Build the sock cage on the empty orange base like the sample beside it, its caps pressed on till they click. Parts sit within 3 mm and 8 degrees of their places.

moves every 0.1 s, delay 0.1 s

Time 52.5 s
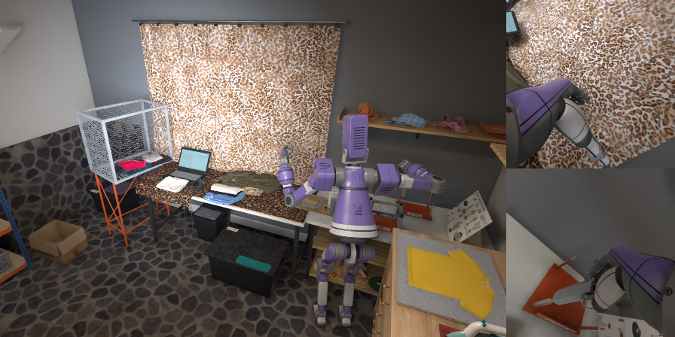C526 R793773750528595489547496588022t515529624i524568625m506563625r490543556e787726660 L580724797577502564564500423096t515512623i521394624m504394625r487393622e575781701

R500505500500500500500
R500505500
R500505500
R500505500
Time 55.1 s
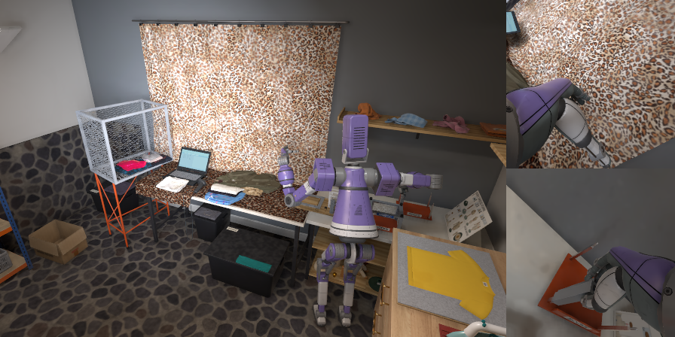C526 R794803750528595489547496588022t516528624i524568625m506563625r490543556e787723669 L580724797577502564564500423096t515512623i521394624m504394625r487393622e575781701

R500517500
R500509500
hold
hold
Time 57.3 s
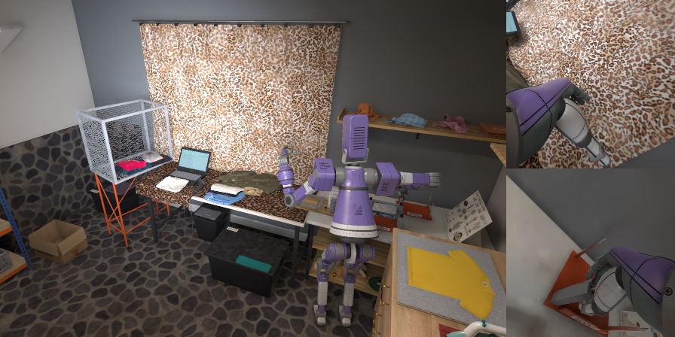C526 R794805750528595489547496588039t515520624i524574625m506574625r490540566e787723669 L580724797577502564564500423096t515512623i521394624m504394625r487393622e575781701

R500474500501502501500
R501470500503512505500
R502468500505522509500
R502467500508529511500
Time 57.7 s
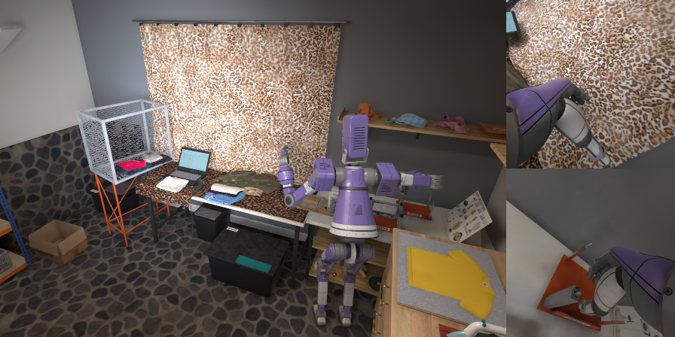C526 R794792750519598490562496578039t515520624i524574625m506574625r490540566e787723665 L580724797577502564564500423096t515512623i521394624m504394625r487393622e575781701

R502470499510532511500
R502479498512534510500
R501492497513534508500
R500509497514533506500
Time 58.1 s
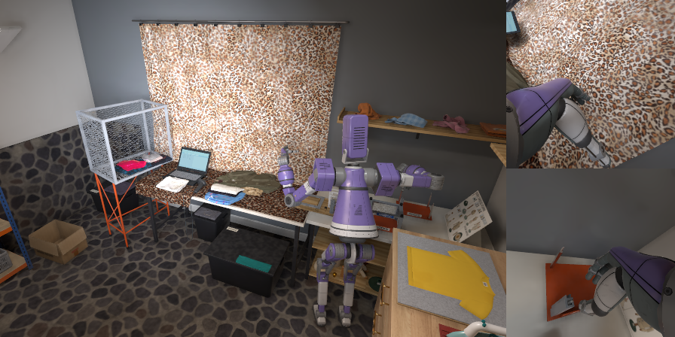C526 R794783750501600503592498539039t515520624i524574625m506574625r490540566e787723666 L580724797577502564564500423096t515512623i521394624m504394625r487393622e575781701

R500523497515535505500
R500531497515534503500
R499533497514530501500
R499531498511523500500
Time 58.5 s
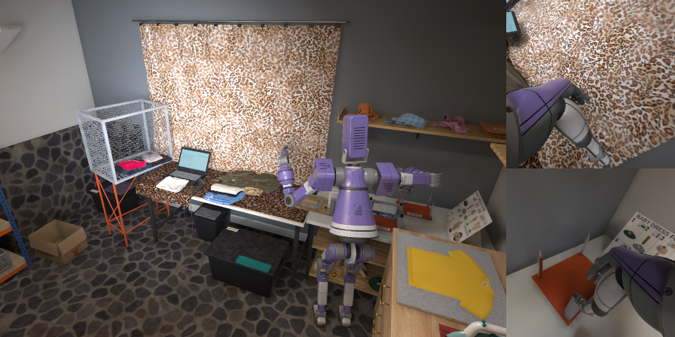C526 R793795749503597524600500490039t515520624i524574625m506574625r490540566e787722673 L580724797577502564564500423096t515512623i521394624m504394625r487393622e575781701

R499527499507515499500
R500524500504507499500
R500522500
R500518500
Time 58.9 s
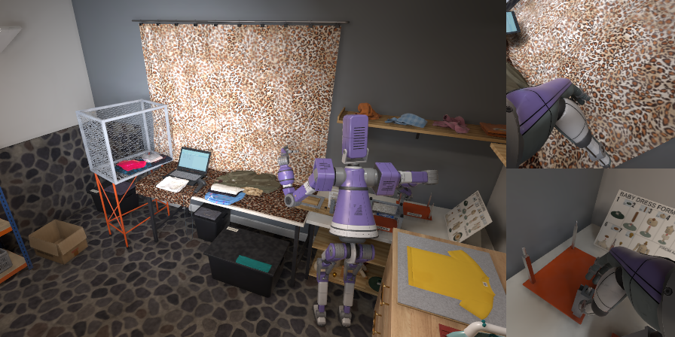C526 R794806749507595530597500477039t515520624i524574625m506574625r490540566e787723680 L580724797577502564564500423096t515512623i521394624m504394625r487393622e575781701

R499515500
R500510499
hold
R500500500
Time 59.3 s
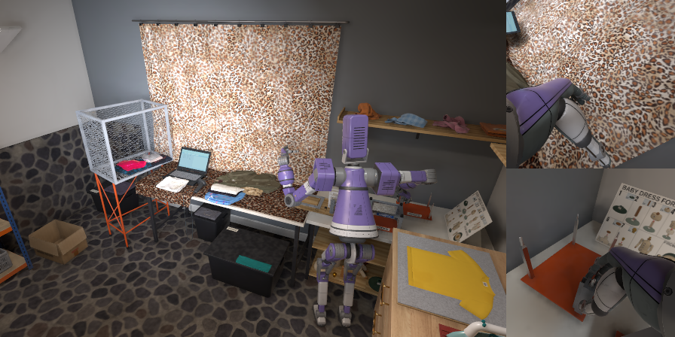C526 R793810749507595530597500477039t515520624i524574625m506574625r490540566e786723682 L580724797577502564564500423096t515512623i521394624m504394625r487393622e575781701

hold
R499500500500501500500
R497500500
R494500501
R491500500499500500500
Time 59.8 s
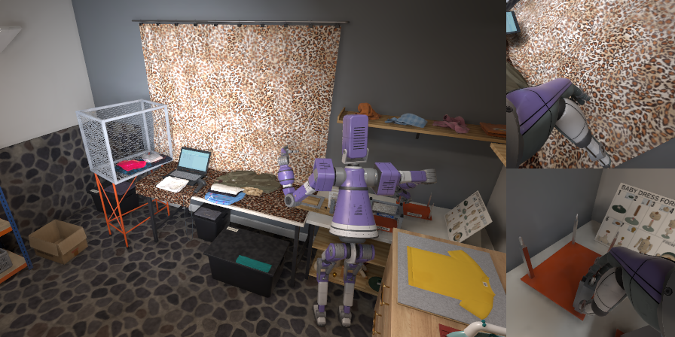C526 R792810749508595531597500476039t515520624i524574625m506574625r490540566e786723683 L580724797577502564564500423096t515512623i521394624m504394625r487393622e575781701

R490500499
R489500499
R488500499
R487500499i499496500m501499500
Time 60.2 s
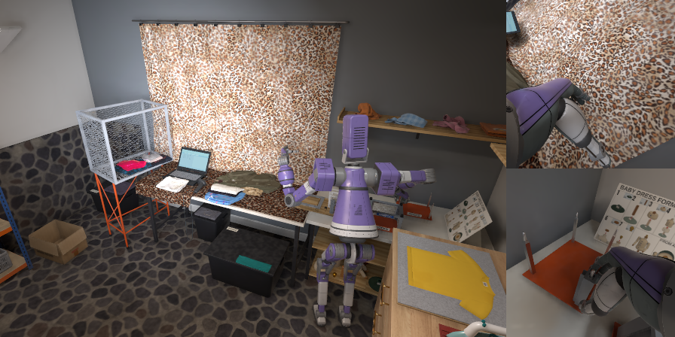C526 R788810749508595530597499476044t515520624i525580626m506578625r490540566e786724685 L581724797577502564564500423096t515512623i521394624m504394625r487393622e575781701

R486500499i498493500m501496500
R485499500i498488499
R483500501i498484499m500492499
R481500501i497479498m499489498
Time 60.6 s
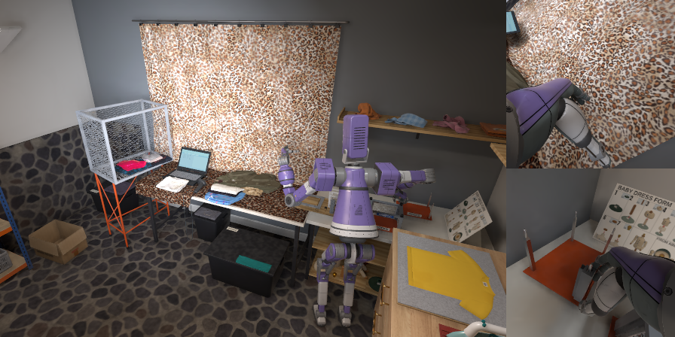C526 R785810748509595530597499475049t515519624i526592626m507575626r490540566e785724686 L581724797577502564564500423096t515512623i521394624m504394625r487393622e575781701

R483500500i496473498m500498499
R486500500i495467497m500501500
R489499500i495463495m500502500
Ri495460494
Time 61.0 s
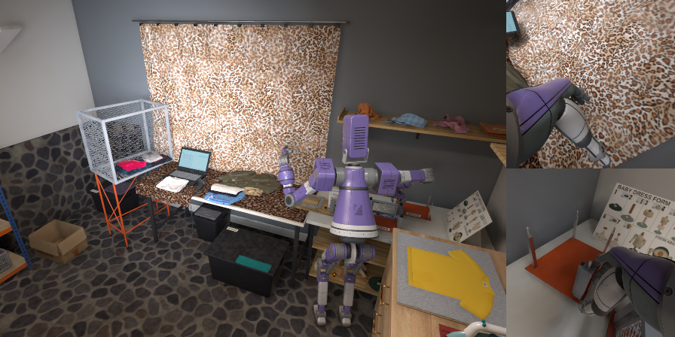C526 R782810748509595530597499475048t515519624i526592625m506573625r490540566e785724687 L581724797577502564564500423096t515512623i521394624m504394625r487393622e575781701

Ri494458493
Ri494457491
Ri495457489
hold
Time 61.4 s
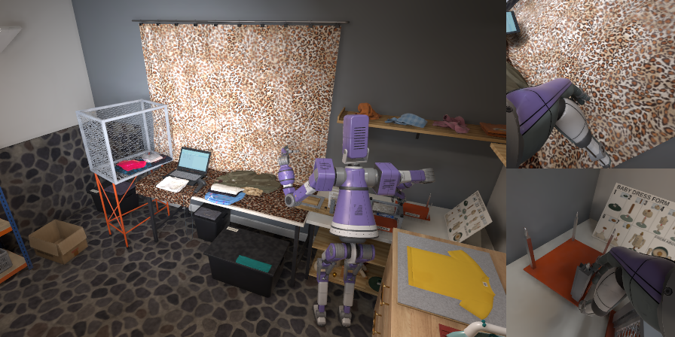C526 R782810747509595529597499475044t515519624i523583626m506574625r490540566e785724687 L581724797577502564564500423096t515512623i521394624m504394625r487393622e575781701

hold
hold
Ri497467490
hold
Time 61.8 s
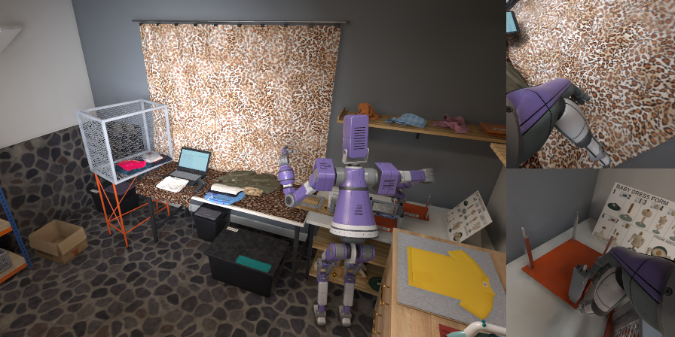C526 R782810747509595529597499474040t515519624i522576625m506574625r490540566e785724687 L581724797577502564564500423096t515512623i521394624m504394625r487393622e575781701

R490499504
R488499505i500474491
R486499505
R491500500i502513505
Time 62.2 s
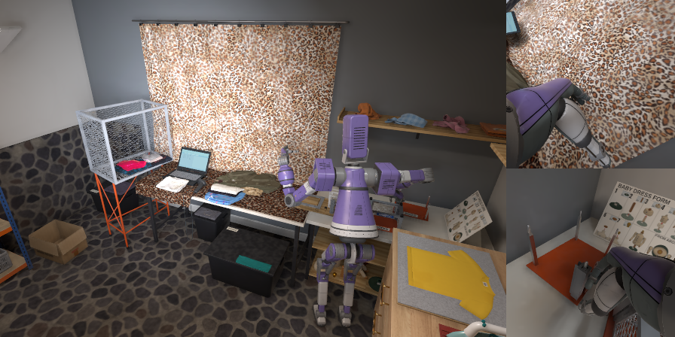C526 R778810748508595530597500476026t515520624i520547616m506574625r490540566e785724689 L580724797577502564564500423096t515512623i521394624m504394625r487393622e575781701

R494500499i503524508
R497500499i503523507
R499500500
Ri501505501
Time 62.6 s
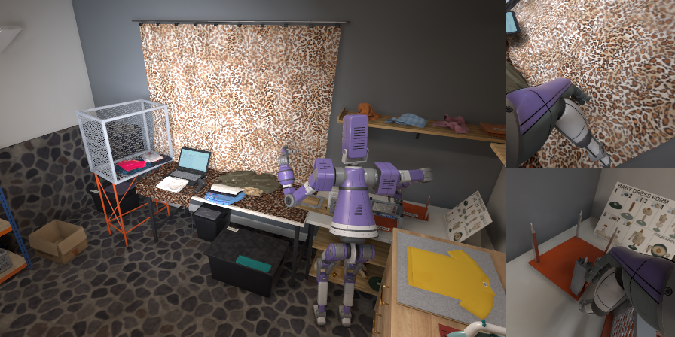C526 R776810748508595530597500476038t515520624i524572625m506574625r490540566e784724690 L580724797577502564564500423096t515512623i521394624m504394625r487393622e575781701

hold
R500497500i500501500 L497497500
R500488500 L490492500
R500479500 L480490501
R500474500 L466493501
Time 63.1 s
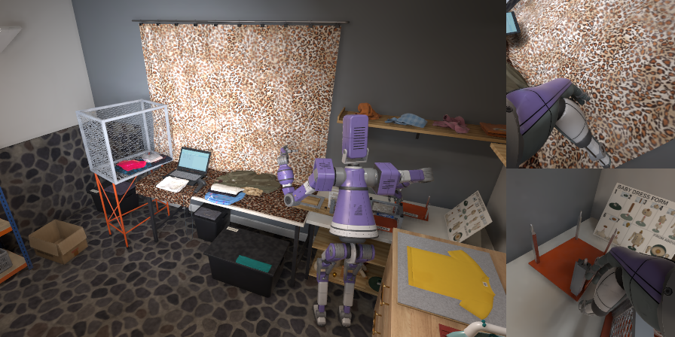C526 R776807748507595530597500476040t515519624i524574625m506574625r490540566e785723687 L578722797577502564564500423096t515512623i521394624m504394625r487393622e572779702

R497472500 L461501501
R488471499500501500500 L471508501
R475472498 L483510501
R458477497501502500500 L493506501
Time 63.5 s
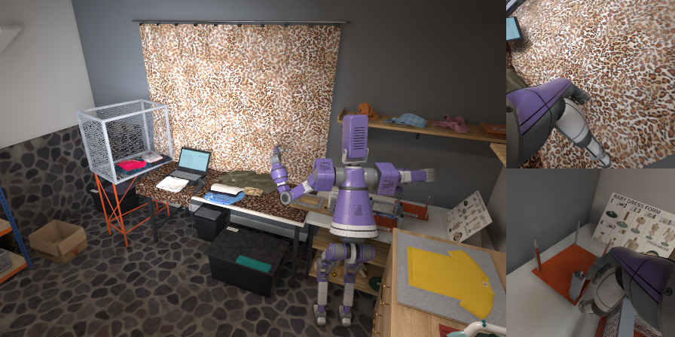C526 R773794747508595530597500475040t515519624i524574625m506574625r490540566e786721685 L564723798577502564564500423096t515512623i521394624m504394625r487393622e568776701

R445483496501503500500
R441491495500503500500
R439495494500503500500e474496559
R438497494501504500500e463488566
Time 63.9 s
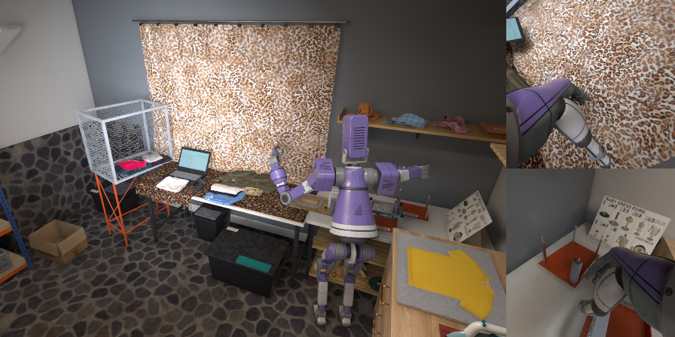C526 R749788745509595531596500472040t515519624i524574625m506574625r490540566e778720706 L563724798577502564564500423096t515512623i521394624m504394625r487393622e568776701

R439496495501504500500e451479567
R438496494500504500500e441473564
R439496494500504499500e431471557
R440497494501504499500e427475546
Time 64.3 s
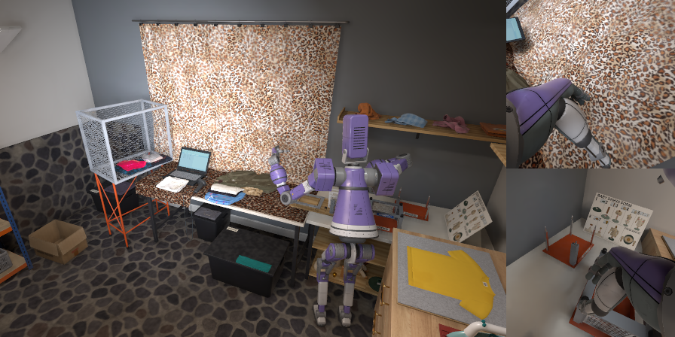C526 R722786742511594532594500466040t515519624i524574625m506574625r490540566e753710733 L563724798577502564564500423096t515512623i521394624m504394625r487393622e568776700

R438497494501504500500e426479536
R438497494500504500500 Le500502502
R437498494500503500500e440509519
R438500495501502501500e442515512
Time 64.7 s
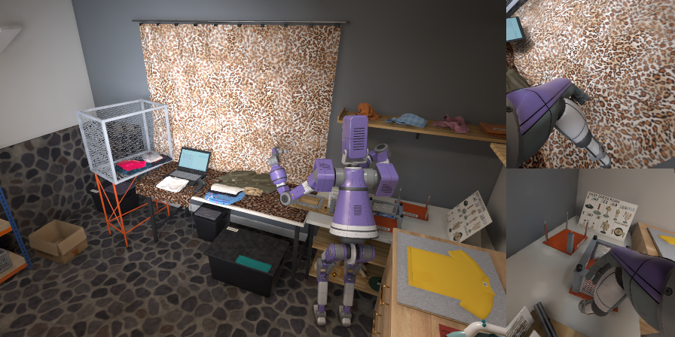C526 R696784740515593533592499462040t515519624i524574625m506574625r490540566e723707745 L563723798577502564564500423096t515512623i521394624m504394625r487393622e568776701

R437505494
R437506495e445524503
R441513494e454543500
R450521495e462551495
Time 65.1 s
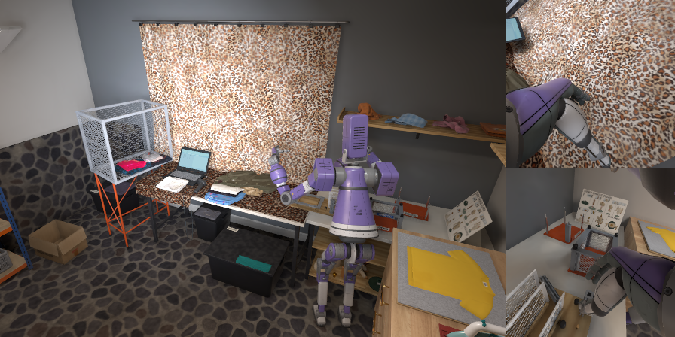C526 R669786737515593533592500460040t515519624i524574625m506574625r490540566e700719746 L563724798577502564564500423096t515512623i521394624m504394625r487393622e568776701

R461526497e468543492
R477525498e481529492
R491520499e492519495
R498511500
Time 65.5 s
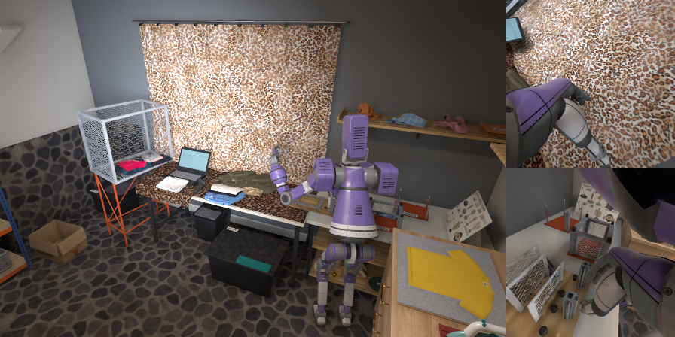C526 R655796735515593533592500460040t515519624i524574625m506574625r490540566e690733743 L563724798577502564564500423096t515512623i521394624m504394625r487393622e568776701

hold
hold
hold
R503501507500501500500
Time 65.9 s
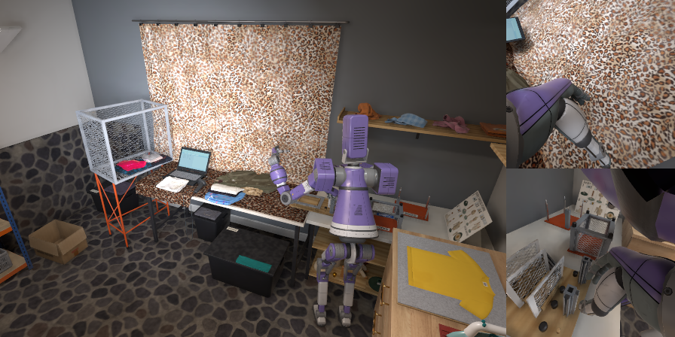C526 R655798735514593533592500460040t515519624i524574625m506574625r490540566e690734743 L563724798577502564564500423096t515512623i521394624m504394625r487393622e568776701

R506503514500502500500
R507507517500503500500e510505501
R507511517500503500500e510511500
R505517511e507515498
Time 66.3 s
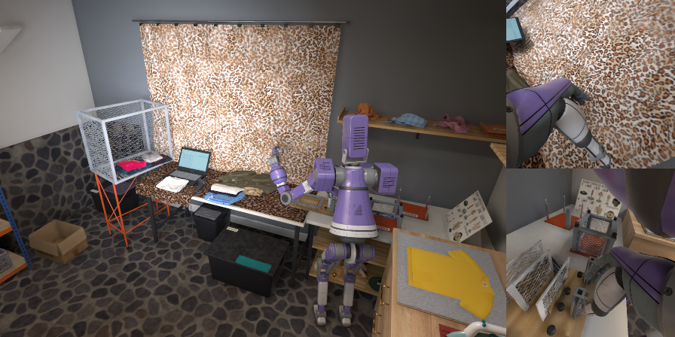C526 R657801742515593532590500457040t515519624i524574625m506574625r490540566e694736744 L563724798577502564564500423096t515512623i521394624m504394625r487393622e568776701

R503520505e503517496
R501519502e501517495
R500516500e501514496
R500509500e500508498
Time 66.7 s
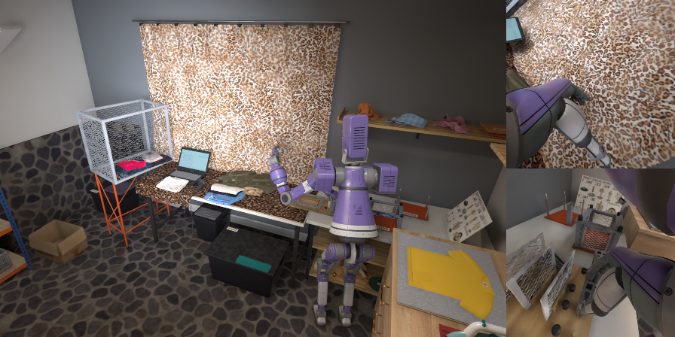C526 R658809743516593532590500456040t515519624i524574625m506574625r490540566e695743742 L563724798577502564564500423096t515512623i521394624m504394625r487393622e568776701

hold
hold
hold
Rt500505500i500495500m500496500
hold
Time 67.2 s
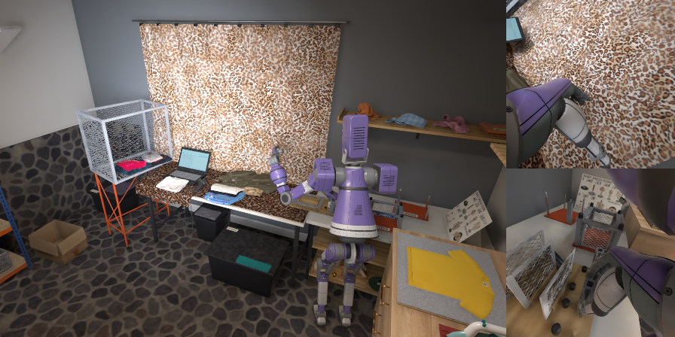C526 R658809744515593532590500457037t515520624i524573625m506573625r490540566e695743742 L563724798577502564564500423096t515512623i521394624m504394625r487393622e568776701

Ri500495500m500496500
Rt500503500i500496500m500496500
Rt500503500i500496500m500496500
Rt500503500i500495500m500496500
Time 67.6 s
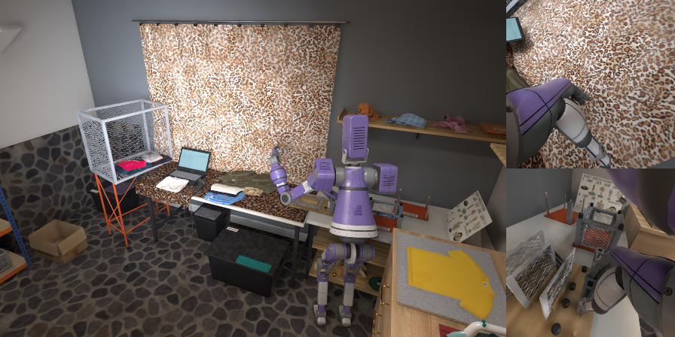C526 R658809744515593532590500457028t515525624i524567625m506568625r490540566e695743742 L563724798577502564564500423096t515512623i521394624m504394625r487393622e568776701

Rt500501500i499500500m500499500
Rt500508498i499497499m500497499r500500499
Rt501516496i499494498m500494498r500500497
Rt502520494i499491497m500492496
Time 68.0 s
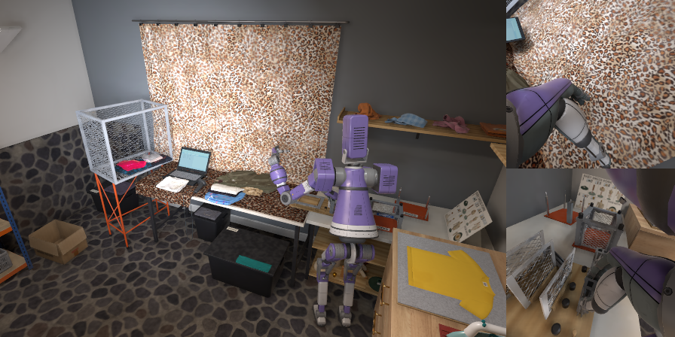C526 R658809744515593532590500457025t515526624i523566625m506567625r490541564e695743742 L563724798577502564564500423096t515512623i521394624m504394625r487393622e568776701

Rt502518495r500500497
Rt502519495i499490498m499490497r500500497
R500495500
R500487500r500501497e500488503
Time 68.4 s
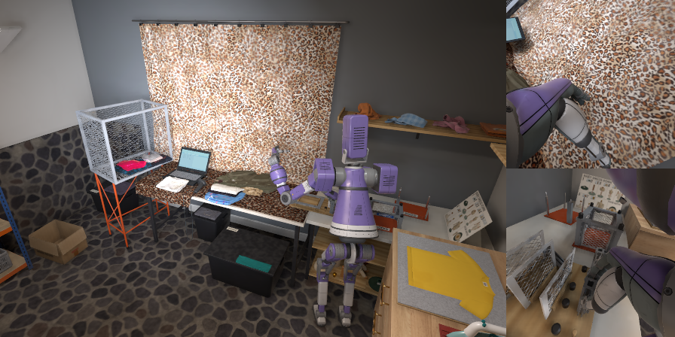C526 R658808744515593532590500457024t515527624i524566625m506566625r490541561e695743742 L563724798577502564564500423096t515512623i521394624m504394625r487393622e568776701

R500479500i499490497e500480505
R500474500e501477506
R505467500r500501497e506471508
R514458501e515461509
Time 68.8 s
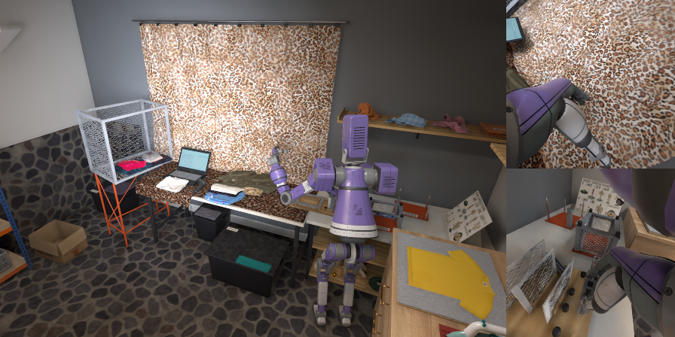C526 R659797743515593533590500457024t515526624i524566625m506566625r490542558e696733745 L563724798577502564564500423096t515512623i521394624m504394625r487393622e568776701

R526453503500501500500e525454508
R538457504e533444504
R549464505e537434497
R556470505499501499500e541434490
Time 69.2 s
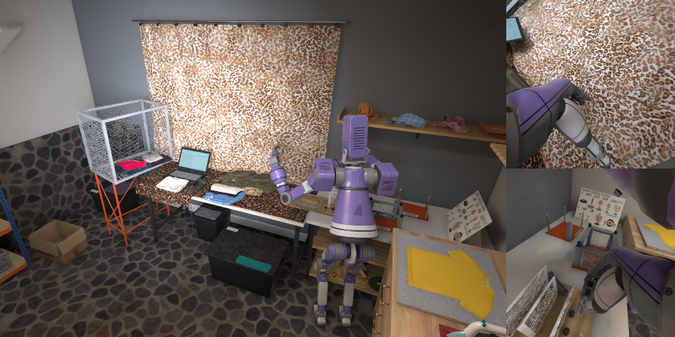C526 R674779745515593533590501456024t515526624i524566625m506566625r490542556e709708746 L563724798577502564564500423096t515512623i521394624m504394625r487393622e568776701

R560477505e546447484
R562482505499501500500e551458479
R562485505e554474477
R562488505500501499500e558487475
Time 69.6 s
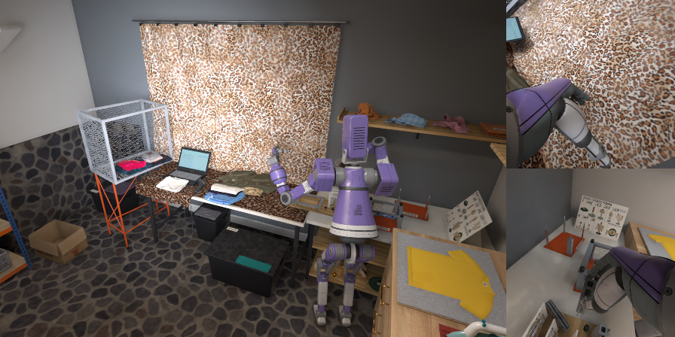C526 R701770748515593532590501455024t515526624i524566625m506566625r490542556e732690738 L563724798577502564564500423096t515512623i521394624m504394625r487393622e568776701

R563491506500501499500e559493470
R563493506
R563494506500501499500
R564495506
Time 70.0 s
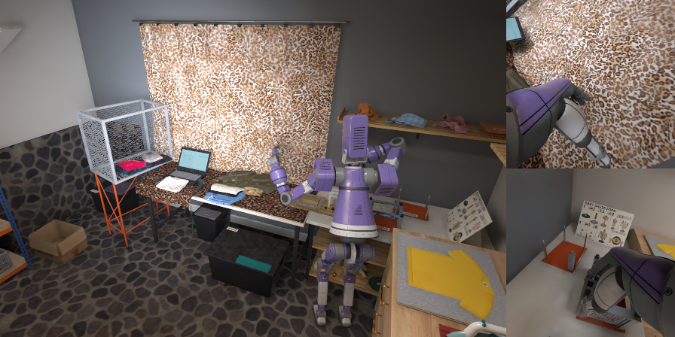C526 R728767750516594532589501454024t515526624i524566625m506566625r490542556e757689723 L563724798577502564564500423096t515512623i521394624m504394625r487393622e568776701

R565497506500501499500e550518455
R564498506e547529453
R565498506501501499500e541536452
R564499506501501499500e532536454
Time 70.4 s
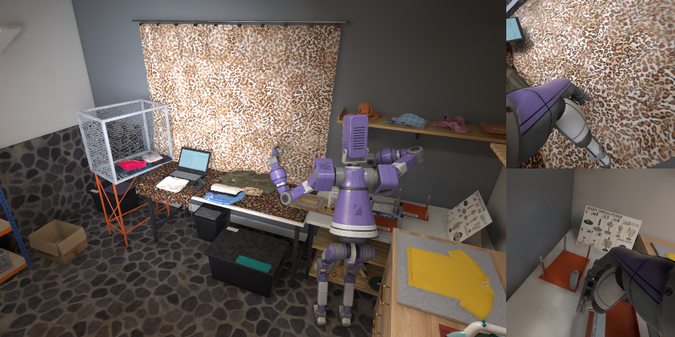C526 R756766753516594532588501453024t515526624i524566625m506566625r490542556e777700703 L563724798577502564564500423096t515512623i521394624m504394625r487393622e568776701

R564499506500501499500e523529458
R565499506500501499500e516526464
R565497506
R564498505501501498500
